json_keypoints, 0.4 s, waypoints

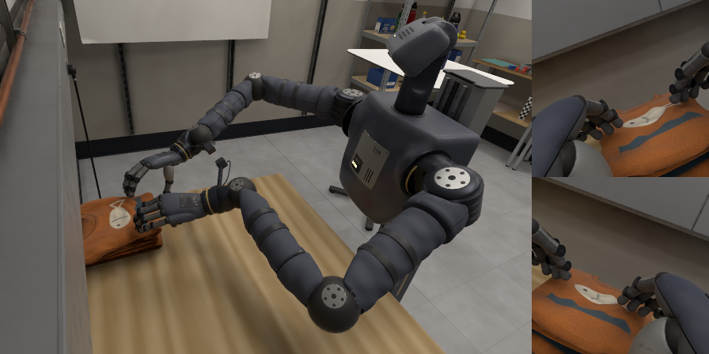R 676 -110 78, 34 47 -81, 85 22 48, 77, tips 15 1 124, 21 92 125, 4 93 125, -13 93 122, -27 94 108. L 653 -9 78, 51 -28 -81, -86 -17 -48, 77, tips 15 -1 124, 21 -93 125, 4 -93 125, -13 -93 121, -28 -94 107. Base. Camera 619 632 637, -28 -78 -55, -96 27 11
{"right": {"points": [635.3, -166.9, 175.0, 635.4, -121.0, 54.1, 717.4, -99.8, 101.0], "thumb": [15.3, 0.8, 124.0], "index": [21.2, 92.5, 124.8], "middle": [4.2, 92.8, 125.0], "ring": [-12.7, 93.5, 121.6], "little": [-27.4, 93.8, 107.5]}, "left": {"points": [591.9, 24.4, 175.3, 611.4, -17.2, 54.2, 695.0, -1.0, 101.2], "thumb": [15.0, -0.6, 124.1], "index": [20.8, -93.0, 124.9], "middle": [4.2, -92.8, 125.5], "ring": [-12.7, -93.4, 121.3], "little": [-27.9, -94.5, 107.1]}, "base": [0.0, 0.0, 0.000]}

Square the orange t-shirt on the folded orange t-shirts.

{"right": {"points": [635.9, -165.5, 179.8, 629.1, -121.8, 58.2, 713.9, -99.8, 100.1], "thumb": [15.4, 1.1, 124.0], "index": [21.2, 92.3, 124.9], "middle": [4.3, 92.9, 125.0], "ring": [-12.2, 92.9, 122.1], "little": [-27.3, 94.5, 107.6]}, "left": {"points": [592.7, 23.8, 181.1, 605.1, -18.6, 59.4, 691.6, -2.1, 101.6], "thumb": [15.1, -0.8, 124.2], "index": [20.6, -93.7, 124.9], "middle": [4.2, -92.8, 125.4], "ring": [-12.7, -93.5, 121.3], "little": [-28.4, -94.8, 107.7]}, "base": [-0.1, 0.0, 0.000]}
